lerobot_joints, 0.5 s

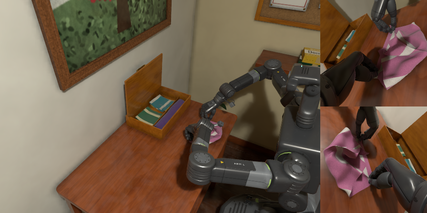R joints 116 61 -119 115 84 -37 12, 489 -201 16, 0 0 -100, 72 70 1, 0, tips 15 36 126, 21 50 126, 4 50 127, -12 53 121, -28 52 109. L joints 104 27 -104 106 64 -48 46, 499 -17 15, 0 -1 -100, -71 71 0, 0, tips 15 -41 124, 21 -52 126, 4 -50 125, -13 -48 122, -28 -50 109. Torso joints 184. Camera 237 894 982, 37 -69 -62, -88 -47 0
{"right_j1.pos": 116.1, "right_j2.pos": 60.7, "right_j3.pos": -119.2, "right_j4.pos": 114.7, "right_j5.pos": 83.9, "right_j6.pos": -36.7, "right_j7.pos": 12.1, "right_grip.pos": 0, "right_thumb_x.pos": 14.8, "right_thumb_y.pos": 36.1, "right_thumb_z.pos": 125.5, "right_index_x.pos": 21.1, "right_index_y.pos": 50.3, "right_index_z.pos": 125.5, "right_middle_x.pos": 3.8, "right_middle_y.pos": 50.2, "right_middle_z.pos": 126.6, "right_ring_x.pos": -12.5, "right_ring_y.pos": 53.0, "right_ring_z.pos": 121.4, "right_little_x.pos": -28.0, "right_little_y.pos": 52.0, "right_little_z.pos": 109.1, "left_j1.pos": 104.2, "left_j2.pos": 27.1, "left_j3.pos": -104.1, "left_j4.pos": 106.3, "left_j5.pos": 64.3, "left_j6.pos": -48.2, "left_j7.pos": 46.5, "left_grip.pos": 0, "left_thumb_x.pos": 15.0, "left_thumb_y.pos": -40.7, "left_thumb_z.pos": 124.5, "left_index_x.pos": 21.1, "left_index_y.pos": -52.1, "left_index_z.pos": 125.8, "left_middle_x.pos": 4.0, "left_middle_y.pos": -50.0, "left_middle_z.pos": 125.4, "left_ring_x.pos": -12.9, "left_ring_y.pos": -47.8, "left_ring_z.pos": 122.1, "left_little_x.pos": -27.9, "left_little_y.pos": -50.2, "left_little_z.pos": 109.3, "t1.pos": 183.6}

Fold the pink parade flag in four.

{"right_j1.pos": 115.9, "right_j2.pos": 60.8, "right_j3.pos": -119.4, "right_j4.pos": 114.6, "right_j5.pos": 83.9, "right_j6.pos": -36.7, "right_j7.pos": 11.9, "right_grip.pos": 0, "right_thumb_x.pos": 16.8, "right_thumb_y.pos": 59.8, "right_thumb_z.pos": 115.9, "right_index_x.pos": 19.7, "right_index_y.pos": 36.5, "right_index_z.pos": 119.9, "right_middle_x.pos": 4.7, "right_middle_y.pos": 43.1, "right_middle_z.pos": 122.4, "right_ring_x.pos": -12.5, "right_ring_y.pos": 47.2, "right_ring_z.pos": 121.4, "right_little_x.pos": -27.9, "right_little_y.pos": 50.0, "right_little_z.pos": 109.0, "left_j1.pos": 104.2, "left_j2.pos": 27.0, "left_j3.pos": -104.2, "left_j4.pos": 106.2, "left_j5.pos": 64.4, "left_j6.pos": -48.3, "left_j7.pos": 46.4, "left_grip.pos": 0, "left_thumb_x.pos": 16.0, "left_thumb_y.pos": -54.1, "left_thumb_z.pos": 121.1, "left_index_x.pos": 20.1, "left_index_y.pos": -42.9, "left_index_z.pos": 123.1, "left_middle_x.pos": 3.9, "left_middle_y.pos": -44.2, "left_middle_z.pos": 124.2, "left_ring_x.pos": -12.8, "left_ring_y.pos": -47.3, "left_ring_z.pos": 121.9, "left_little_x.pos": -27.7, "left_little_y.pos": -49.7, "left_little_z.pos": 109.2, "t1.pos": 183.2}
